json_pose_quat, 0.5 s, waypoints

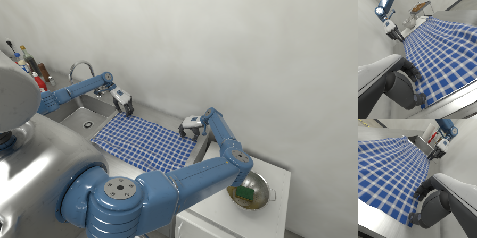R 792 -149 100, 1 2 -100, 0 100 2, 51, tips 21 30 177, 33 102 179, 9 102 178, -14 57 94, -30 55 85. L 781 376 96, -2 -2 -100, 0 100 -2, 50, tips 21 -31 176, 34 -102 178, 9 -102 177, -14 -57 94, -30 -55 85. Camera -10 -437 1149, 63 29 -72, 45 -89 3
{"right": {"position": [0.792, -0.149, 0.100], "rotation": [0.003, 0.000, 1.000, 0.010], "gripper": 0.051, "thumb": [0.021, 0.030, 0.177], "index": [0.033, 0.102, 0.179], "middle": [0.009, 0.102, 0.178], "ring": [-0.014, 0.057, 0.094], "little": [-0.030, 0.055, 0.085]}, "left": {"position": [0.781, 0.376, 0.096], "rotation": [0.008, 0.001, -1.000, 0.008], "gripper": 0.050, "thumb": [0.021, -0.031, 0.176], "index": [0.034, -0.102, 0.178], "middle": [0.009, -0.102, 0.177], "ring": [-0.014, -0.057, 0.094], "little": [-0.030, -0.055, 0.085]}}

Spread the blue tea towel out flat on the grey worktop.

{"right": {"position": [0.791, -0.150, 0.075], "rotation": [0.005, 0.000, 1.000, 0.009], "gripper": 0.050, "thumb": [0.021, 0.031, 0.177], "index": [0.033, 0.102, 0.178], "little": [-0.031, 0.055, 0.085]}, "left": {"position": [0.779, 0.376, 0.073], "rotation": [0.007, 0.001, -1.000, 0.007], "thumb": [0.022, -0.032, 0.176], "index": [0.034, -0.101, 0.178], "ring": [-0.015, -0.057, 0.094], "little": [-0.029, -0.056, 0.084]}}
